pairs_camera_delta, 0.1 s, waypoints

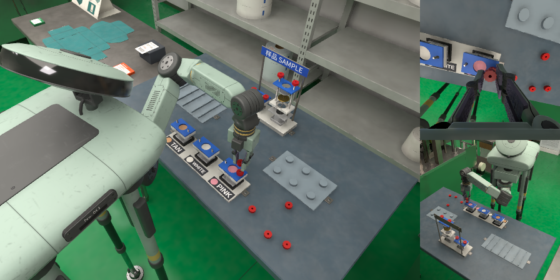R 102 70 978, 1 68 73, 83 40 -38, 23. Base. Camera 899, 0 -68 -73

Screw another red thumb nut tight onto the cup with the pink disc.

position x=-11 y=-9 z=+5 rotation rx=+0.0 ry=-9.8 rz=-10.1 grip=-8 | base forward=+0 left=+0 turn_left=+0.0
